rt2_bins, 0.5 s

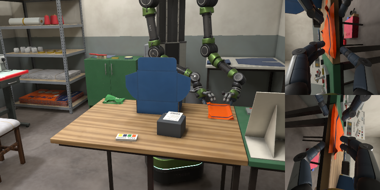R 488 96 804, 94 20 -27, 27 5 96, 38, tips 0 -28 146, 12 27 147, -12 27 147. L 528 180 804, 58 -76 -27, -17 22 -96, 38, tips 0 28 145, 12 -27 146, -12 -27 147. Base. Camera 1889 -639 1344, -94 18 -30, 20 98 -2

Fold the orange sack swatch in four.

0 128 128 128 128 128 128 213 128 135 128 128 122 128 128 121 128 128 128 128 128 128 128 212 128 121 128 128 134 128 128 134 128 128 128 128
